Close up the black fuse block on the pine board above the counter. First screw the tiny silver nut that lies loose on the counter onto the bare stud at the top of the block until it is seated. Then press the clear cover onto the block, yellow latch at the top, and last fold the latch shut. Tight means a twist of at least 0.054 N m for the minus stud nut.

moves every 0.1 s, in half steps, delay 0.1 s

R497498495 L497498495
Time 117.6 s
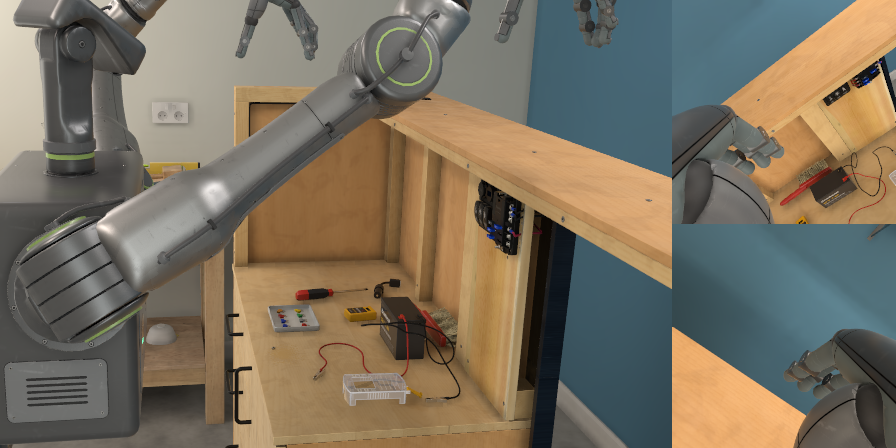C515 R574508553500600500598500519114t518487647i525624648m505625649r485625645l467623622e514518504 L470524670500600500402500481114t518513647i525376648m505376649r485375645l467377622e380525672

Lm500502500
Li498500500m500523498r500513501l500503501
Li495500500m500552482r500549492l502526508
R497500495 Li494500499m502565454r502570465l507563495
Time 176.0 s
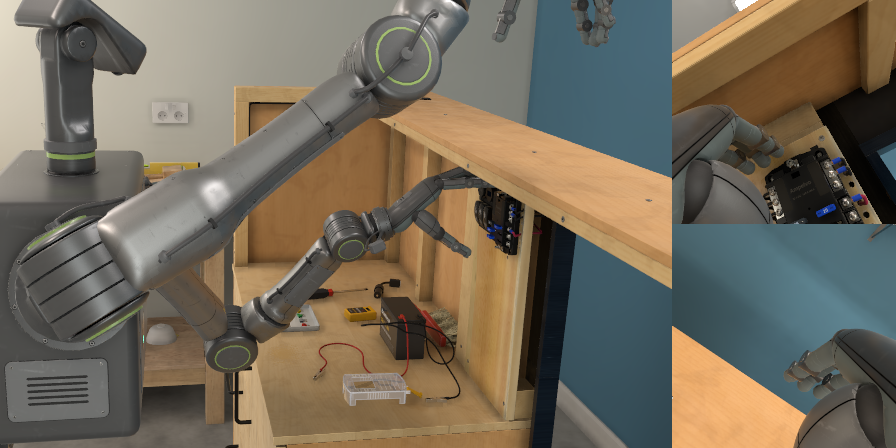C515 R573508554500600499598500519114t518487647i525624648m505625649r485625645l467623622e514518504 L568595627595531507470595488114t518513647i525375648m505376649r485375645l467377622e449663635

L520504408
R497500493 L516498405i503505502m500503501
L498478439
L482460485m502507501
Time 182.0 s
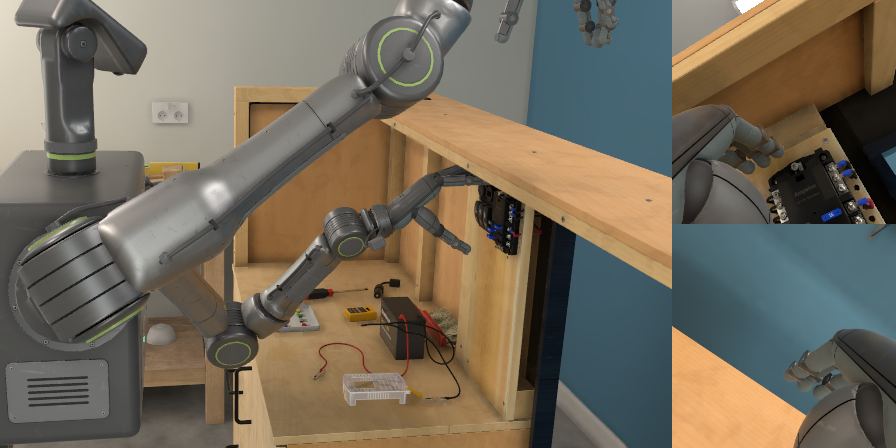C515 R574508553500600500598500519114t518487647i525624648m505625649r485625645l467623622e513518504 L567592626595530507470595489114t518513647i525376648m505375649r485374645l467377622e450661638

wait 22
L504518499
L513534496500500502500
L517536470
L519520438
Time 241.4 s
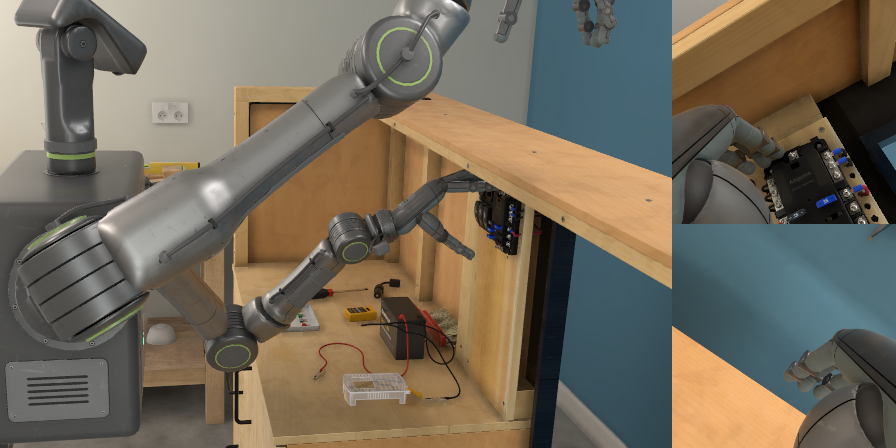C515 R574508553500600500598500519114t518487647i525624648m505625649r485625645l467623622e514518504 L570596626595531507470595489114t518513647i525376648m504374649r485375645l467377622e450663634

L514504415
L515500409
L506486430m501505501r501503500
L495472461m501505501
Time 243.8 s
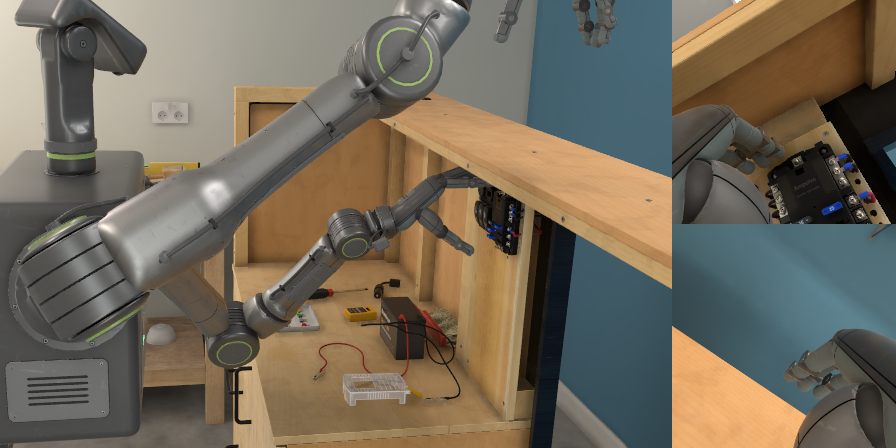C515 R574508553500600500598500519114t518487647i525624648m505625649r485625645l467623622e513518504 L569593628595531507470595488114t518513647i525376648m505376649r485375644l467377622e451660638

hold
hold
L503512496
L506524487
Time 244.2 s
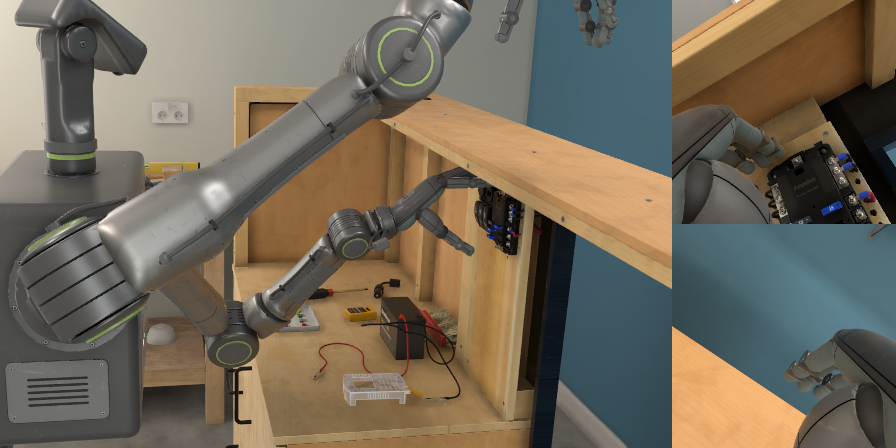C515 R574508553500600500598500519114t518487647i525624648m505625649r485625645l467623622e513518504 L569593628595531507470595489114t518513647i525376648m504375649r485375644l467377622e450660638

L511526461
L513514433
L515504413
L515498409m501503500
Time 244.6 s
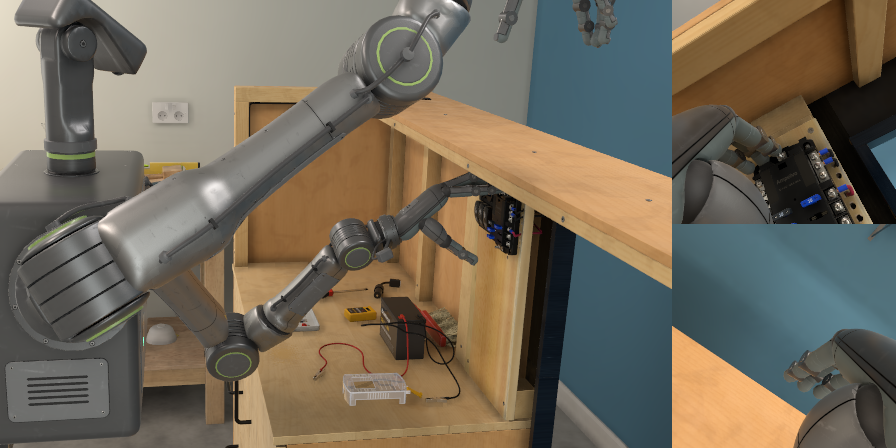C515 R573508553500600500598500519114t518487647i525624648m505625649r485625645l467623622e514518504 L571596621595530508471595488114t518513647i525375648m503372649r484373644l467377622e453666627

R499500494 L506484428
L495470461m502506501
L480466511m501503501r502504502
L471470554m500500501r500501501
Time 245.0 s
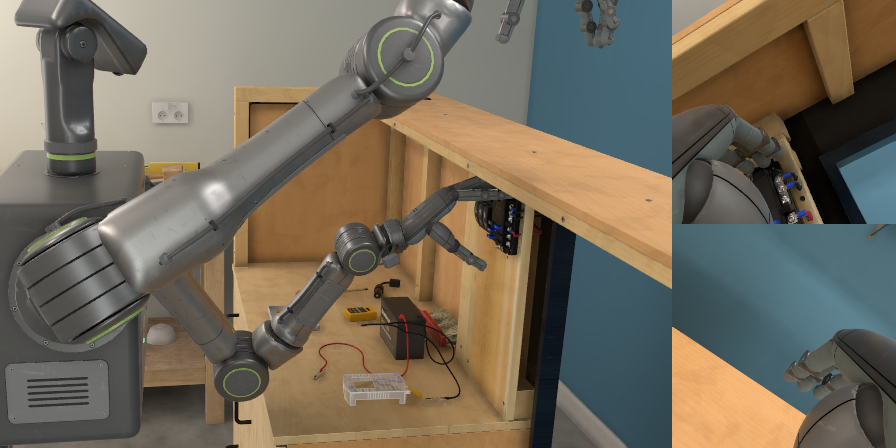C515 R574508552500600500598500518114t518487647i525624648m505625649r485625645l467623622e513518504 L571593612595530507470595488114t518513647i525376648m505377649r485375645l467377622e458667618

L477486585m499499500
R494498499 L488502593
L501520565
L508532524
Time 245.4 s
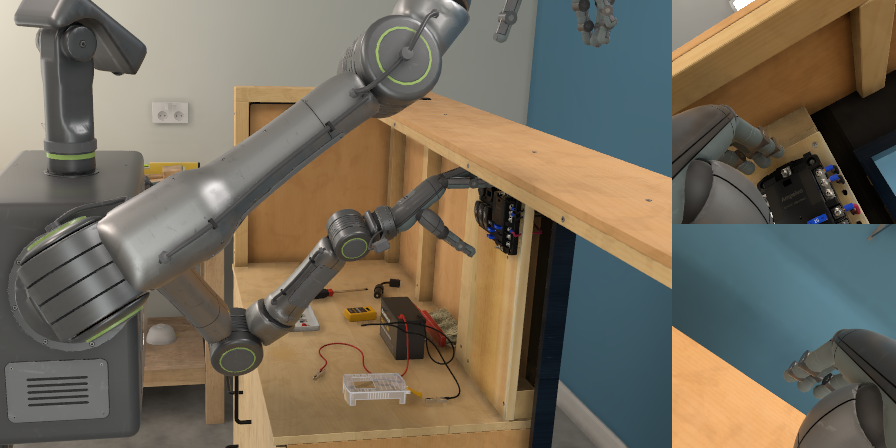C515 R573508553500600500598500519114t518487647i525624648m505625649r485625645l467623622e513518504 L569593626595531507470595489114t518513647i525376648m504376649r485375645l467377622e451661636

L513528472
L515516436
R495498493 L514504415
L515500411m501502500
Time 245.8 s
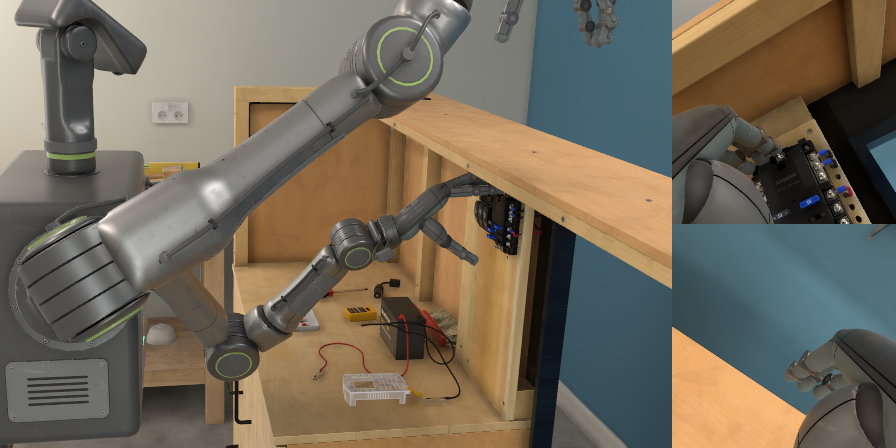C515 R574507553500600500598500519114t518487647i525624648m505625649r485625645l467623622e513518504 L571596620595530507471595488114t518513647i525375648m503372648r484373645l467377622e453666627

L506484430m502504501r501502500
L495472461m502505501r501502500
L480466509
R494498499 L471468552m500501500
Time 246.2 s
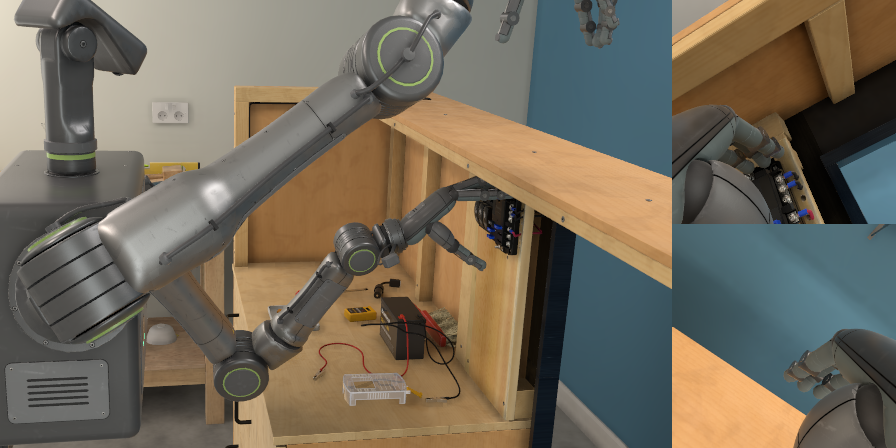C515 R574508552500600500598500519114t518487647i525624648m505625649r485625645l467623622e513518504 L572594612595530508471595488114t518513647i525376648m505376649r485374645l467377622e458667617

L477486585m499499500
L488502593
L501520565
L508532524
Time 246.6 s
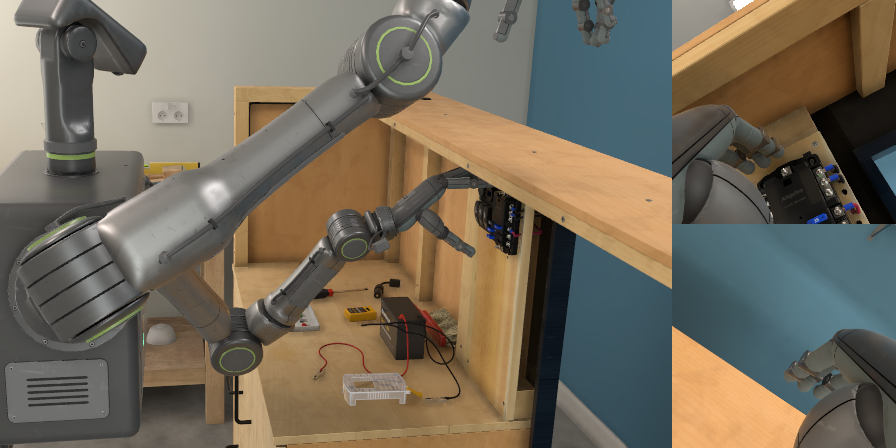C515 R573507553500600500598500519114t518487647i525624648m505625649r485625645l467623622e513518504 L569593626595531507470595489114t518513647i525376648m504376649r485375645l467377622e451661636

L513528472
L515516436
L515504413m501501500
R497500495 L515500409
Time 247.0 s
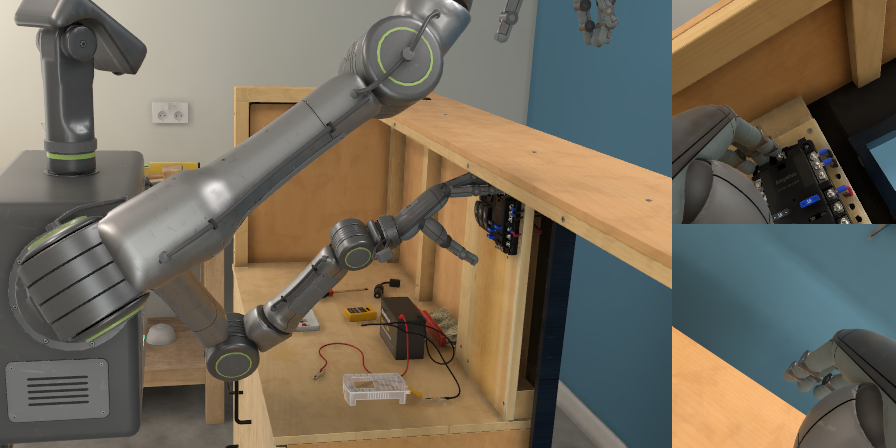C515 R574507553500600500598500519114t518487647i525624648m505625649r485625645l467623622e514518504 L571596620595530507471595488114t518513647i525375648m503372648r485373644l467377622e453666627

L506484430m502504501
L495470461m501505501
L480466509
L471468552m500501500
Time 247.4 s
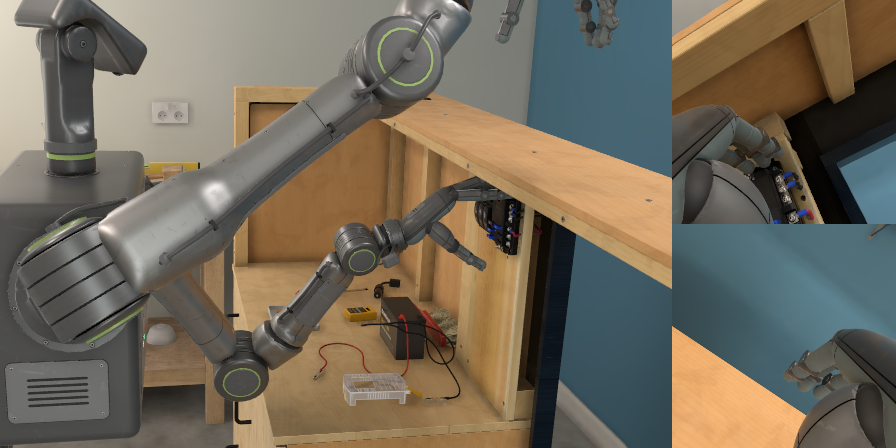C515 R574508552500600500598500519114t518487647i525624648m505625649r485625645l467623622e513518504 L571593612595530507470595488114t518513647i525376648m505376649r485375645l467377622e458667618

L477486585m500499500
L488502593
L501522565
L510532524
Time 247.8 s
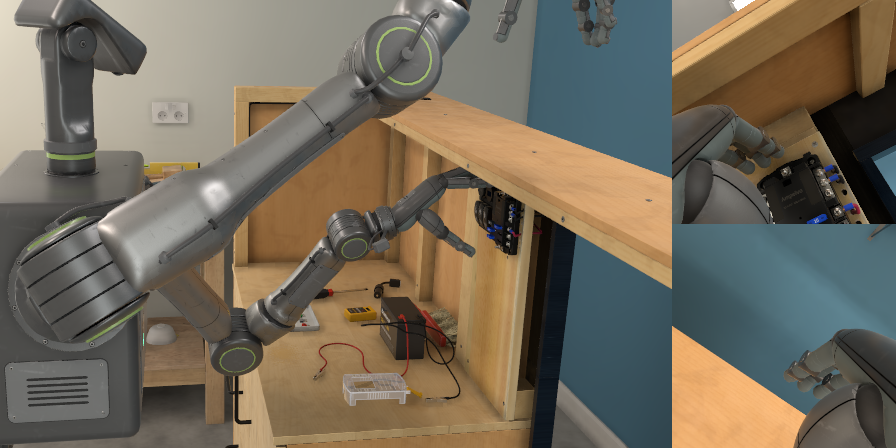C515 R573507553500600500598500519114t518487647i525624648m505625649r485625645l467623622e513518504 L569593626595531507470595489114t518513647i525376648m505376649r485375645l467377622e451661636

L513528474
L515514436
L514504415m500501500
L515500409
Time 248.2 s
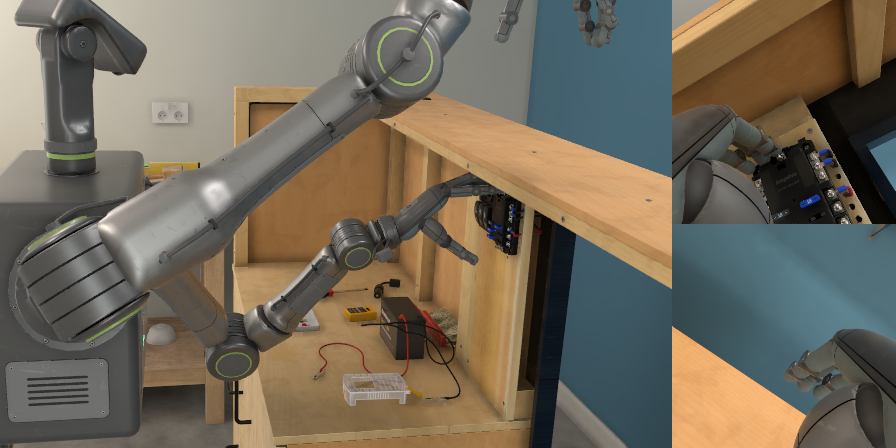C515 R574508553500600500598500519114t518487647i525624648m505625649r485625645l467623622e514518504 L571596620595530507471595488114t518513647i525375648m504372648r485373644l467377622e453665627

L506486430m501504501
L495472461m501505501
L480466509m501504501
L471468552m500501500
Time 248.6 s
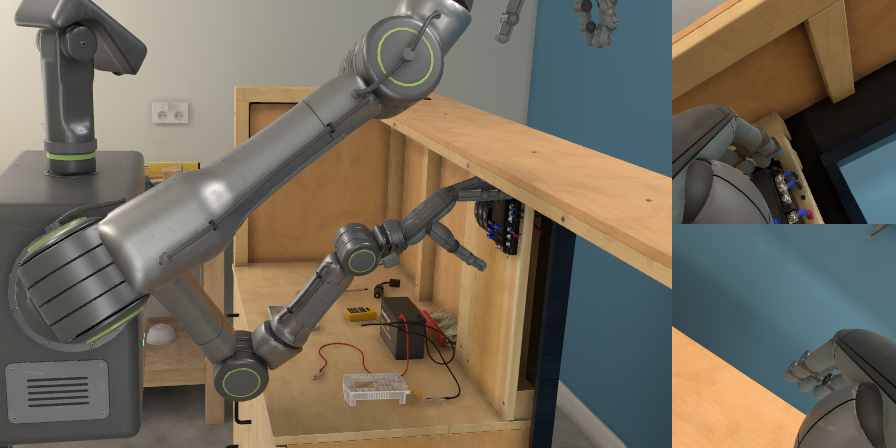C515 R574508552500600500598500519114t518487647i525624648m505625649r485625645l467623622e513518504 L572594612595530508471595488114t518513647i525376648m505376649r485374645l467377622e457667617

L477486585m500499500
L488500593
L497504568
L500502536
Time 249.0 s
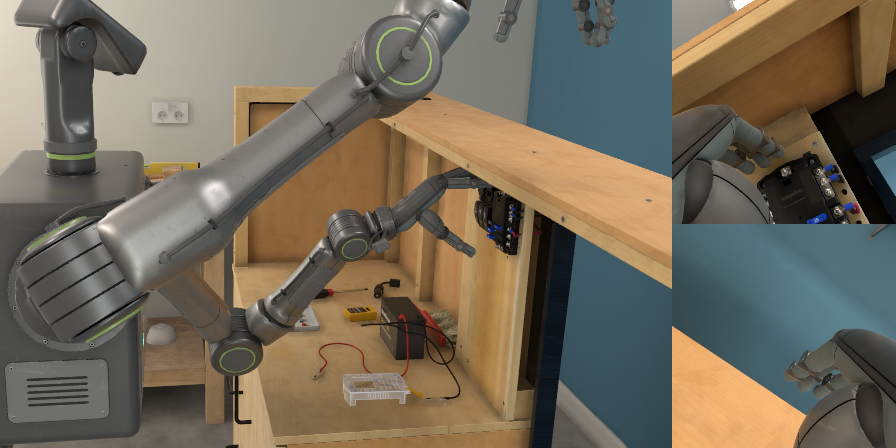C515 R573507553500600500598500519114t518487647i525624648m505625649r485625645l467623622e513518504 L569592625595531507470595488114t518513647i525376648m505376649r485375645l467377622e453662633

hold
hold
hold
hold
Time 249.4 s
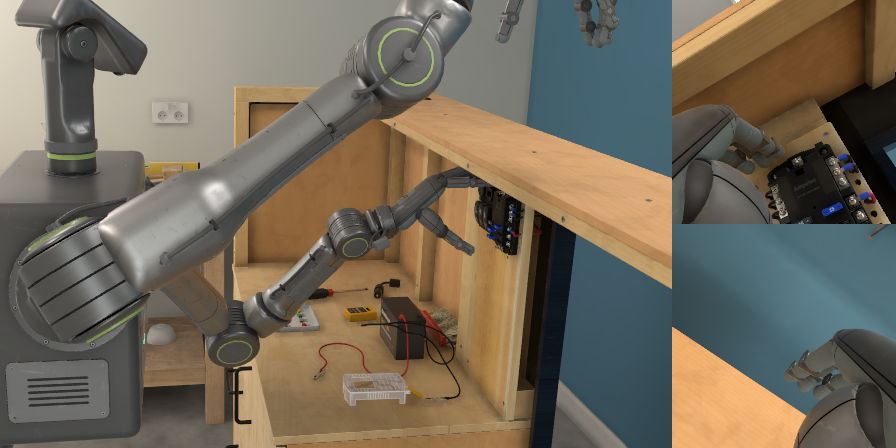C515 R574508552500600500598500519114t518487647i525624648m505625649r485625645l467623622e513518504 L569593628595531507470595489114t518513647i525376648m505376649r485375645l467377622e451660638

L498498502506502501500
L499498506514502502500
L498498510526504502500
L498498514534506504500
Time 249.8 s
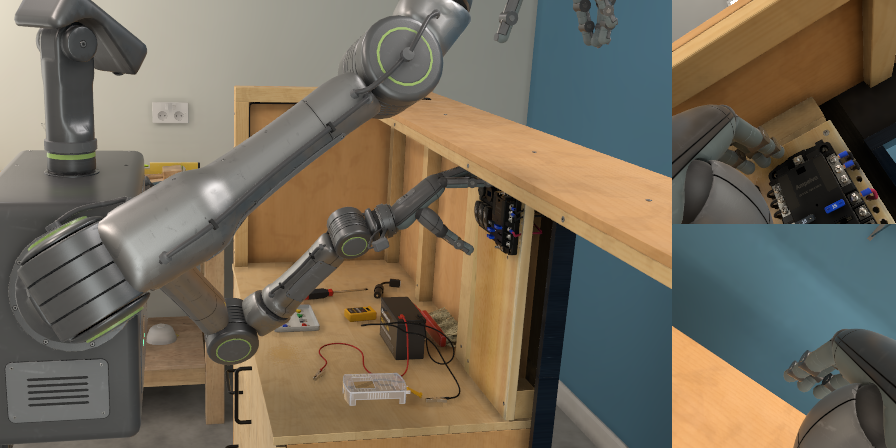C515 R574508553500600500598500519114t518487647i525624648m505625649r485625645l467623622e513518504 L569593629595531508469595495114t518513647i525376648m505376649r485375645l467377622e450659641

L497496518542506503500
L496494522544506503500
L496492522546506504500
L498490522546508506500
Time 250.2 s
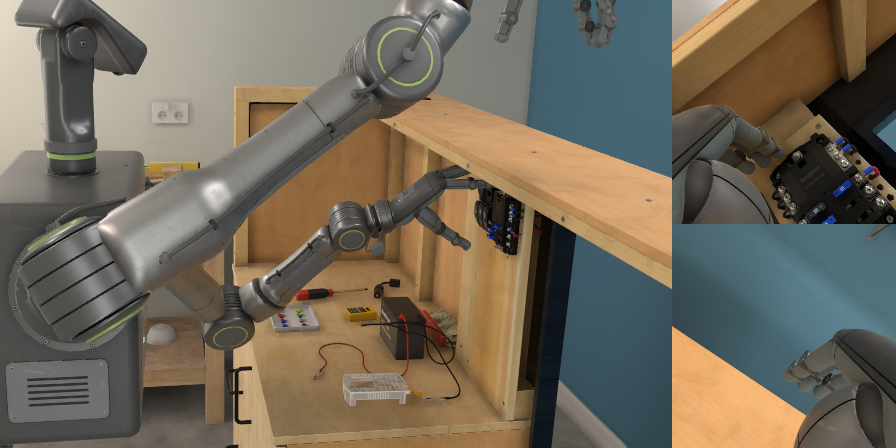C515 R574508553500600500598500519114t518487647i525624648m505625649r485625645l467623622e513518504 L569593633594531513467593518114t518513647i525376648m505376649r485375645l467377622e446654650

L499488520548508506500
L499486520548508504500
L499486518548508504500
L497484518546506504500
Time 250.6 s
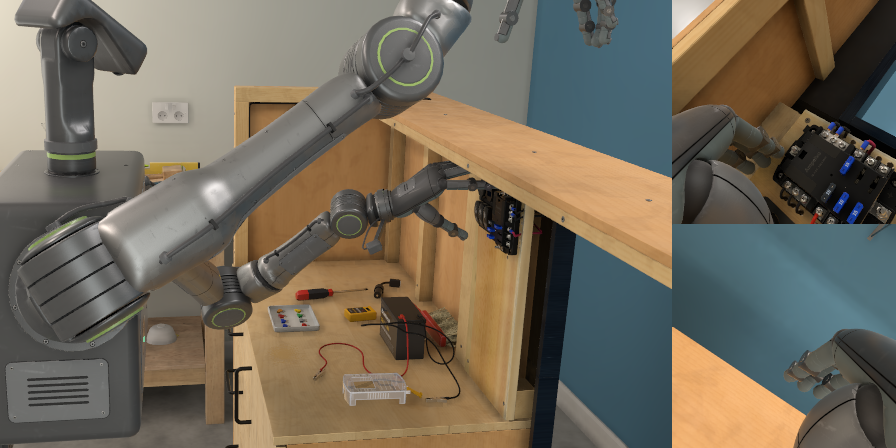C515 R574508553500600500598500519114t518487647i525624648m505625649r485625645l467623622e513518504 L569591636594529517466584543114t518513647i525376648m505376649r485375645l467377622e444646658

L499484516544506505500
L500484514542506505500
L499484508536506504500
L499488506528504503500
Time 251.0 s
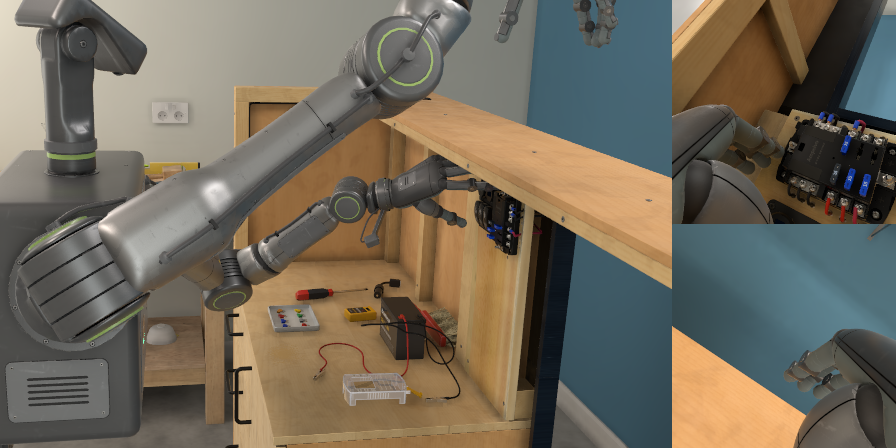C515 R574508553500600500598500519114t518487647i525624648m505625649r485625645l467623622e514518504 L569589639594528520466572561114t518513647i525376648m505376649r485375645l467377622e444641663

L502496500
L507504497
L508512491
L508514487
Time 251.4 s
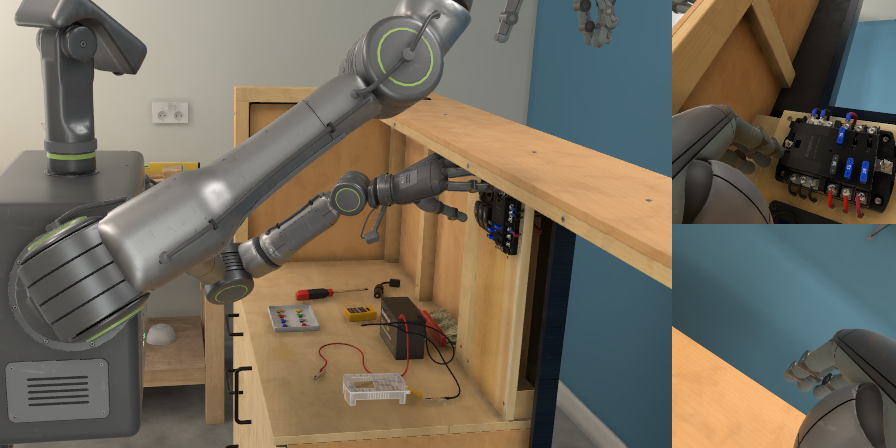C515 R574508553500600500598500519114t518487647i525624648m505625649r485625645l467623622e514518504 L570589640594527521466565568114t518513647i525376648m505376649r485375645l467377622e444638665

L507516485
L507518485
L507520483i503500500
L507520481
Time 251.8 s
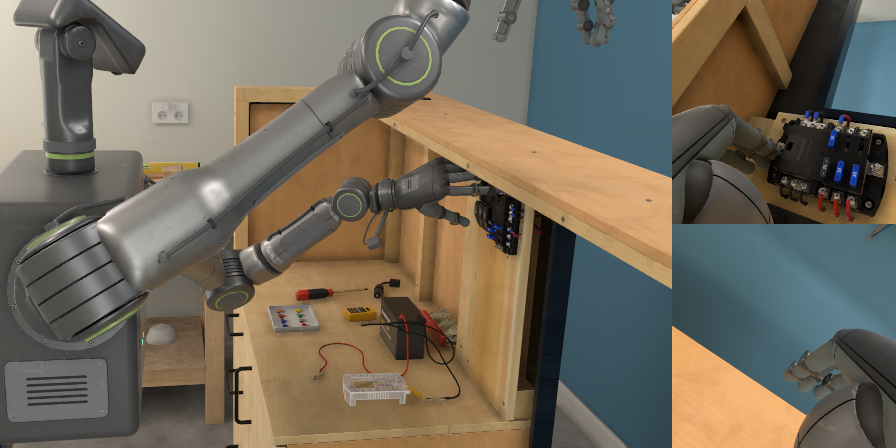C515 R573507553500600500598500519114t518487647i525624648m505625649r485625645l467623622e514518504 L571591638594526521467567567114t518513647i520375648m504375649r485375645l467377622e445641662

L507518481i507500501
R501500494 L507516481i509500501
R501500492 L507514483i511500501
R501500492 Li513501501m503500500
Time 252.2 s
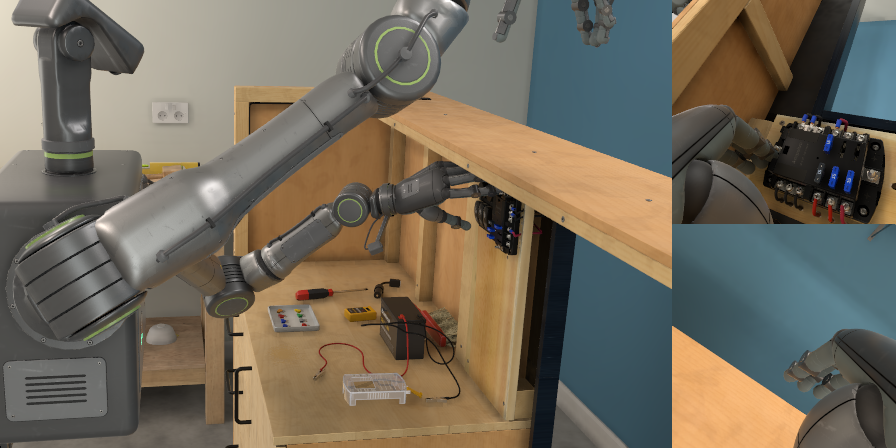C515 R573507553500600500598500519114t518487647i525624648m505625649r485625645l467623622e514518504 L571592637595525521468568566114t518513647i517375647m502375649r485375645l467377622e446643660

L507512485i514501501m504500500
Li515501501
Li516501501m504500500
Li517500501m504500500
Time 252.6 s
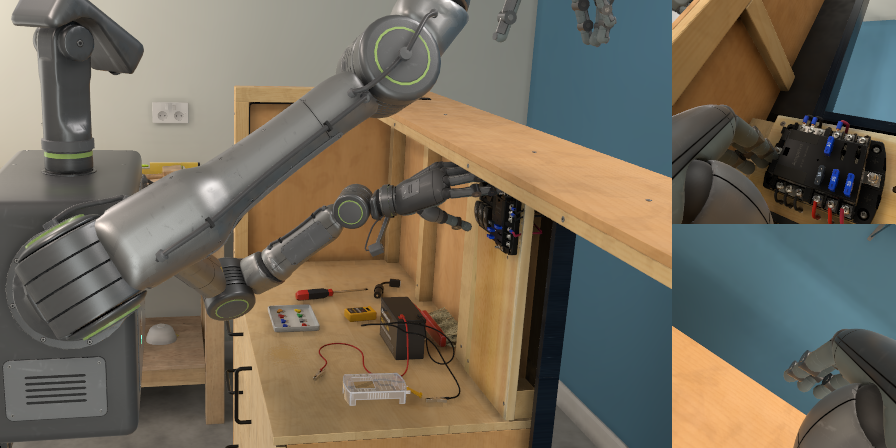C515 R573507553500600500598500519114t518487647i525624648m505625649r485625645l467623622e514518504 L571592637595524520469570564114t518513647i517376648m504375649r485375645l467377622e446644659

Li518500501
Li519500501m504501500
R501502494 L506510487i520501501m502501501
L507508485i521501500m501500500
L507506483i522501500
L507504483i523500500m501500500
R501500492 L507502481i524500500
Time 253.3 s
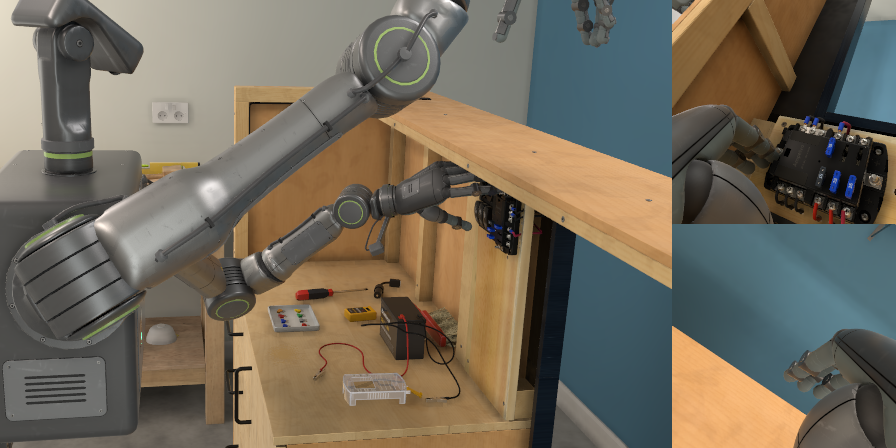C515 R573508553500600500598500519114t518487647i525624648m505625649r485625645l467623622e514518504 L571591636595524520469570564114t518513647i518378648m504376649r485375645l467377622e447644659

L507500481i524504501
L508500479i524504502
L510500479i523506502
L510500479i523502501
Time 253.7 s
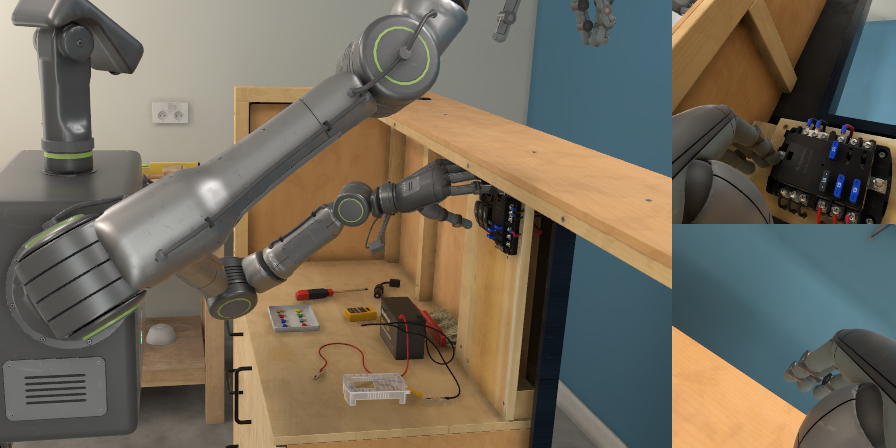C515 R573507553500600500598500519114t518487647i525624648m505625649r485625645l467623622e514518504 L571590636595524520468569565114t518513647i519383649m505375649r485375645l467377622e448643659

L509500481i523501500
L503496492i523500500
L497490504
L483488517i510508501
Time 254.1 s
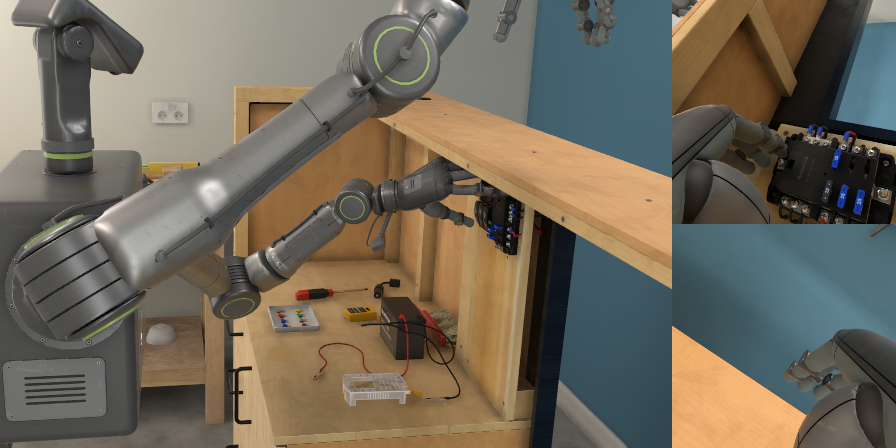C515 R574508552500600500598500518114t518487647i525624648m505625649r485625645l467623622e514518503 L572588633595525520468568566114t518513647i535379649m505376649r485375645l467377622e450642659

L471492526507500505500i506508501
L467500525i501509502
L468504523i497511503
Li495512503
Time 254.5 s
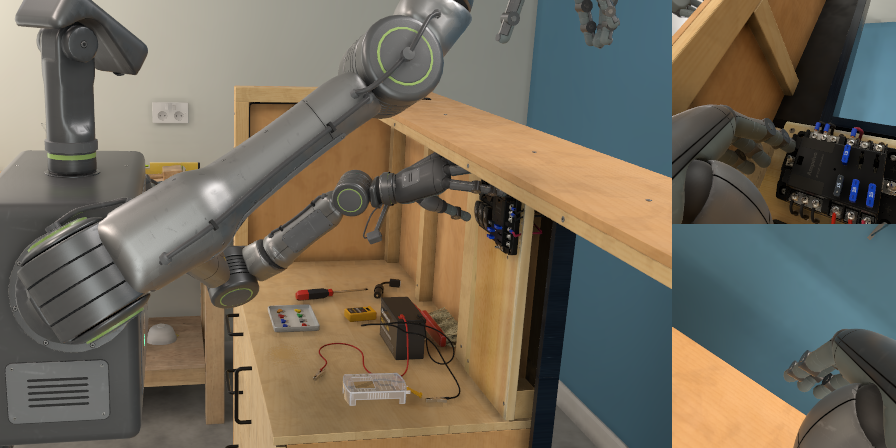C515 R574508553500600500598500519114t518487647i525624648m505625649r485625645l467623622e513518504 L569587637594526521467566567114t518513647i541381649m505376649r485375645l467377622e444638665

Li493509503
L499498496i492494499
L501498492i492487497
Li493486496
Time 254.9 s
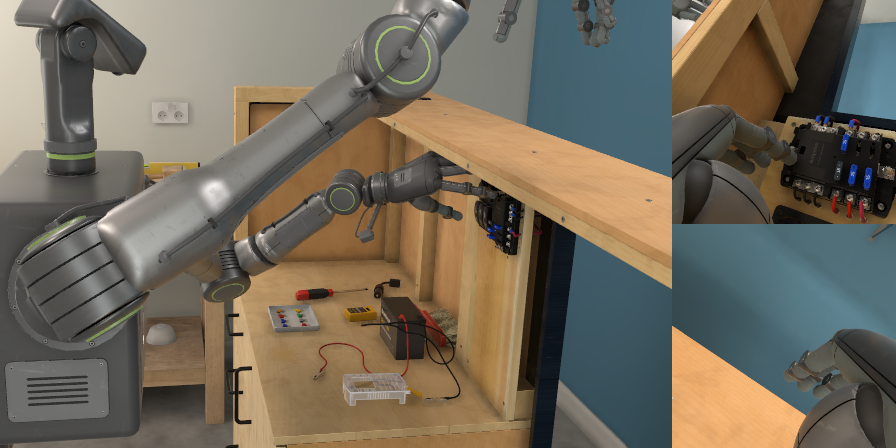C515 R574508553500600500598500519114t518487647i525624648m505625649r485625645l467623622e513518504 L567588639594527521466565568112t518513647i534390652m505376649r485375645l467377622e442637666

Li494491497
Li496496499
Li498499500
hold
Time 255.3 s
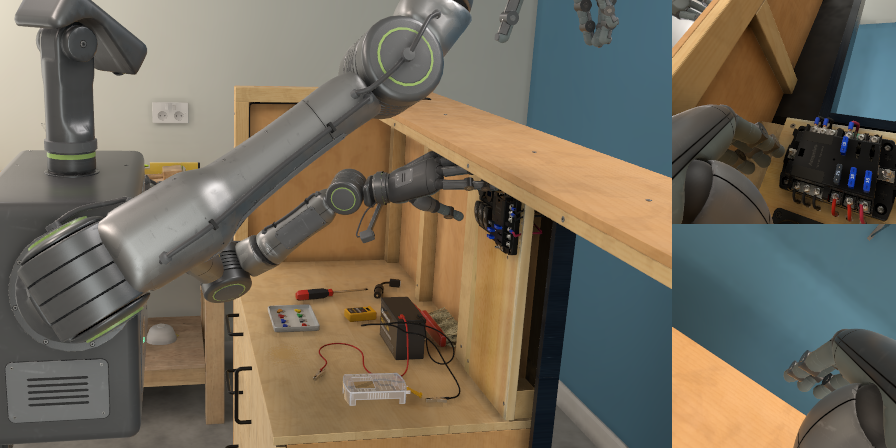C515 R574508553500600500598500519114t518487647i525624648m505625649r485625645l467623622e513518504 L567588638594527521466565568114t518513647i525375648m505376649r485375645l467377622e443637666

hold
hold
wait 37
L487500492
L478504488
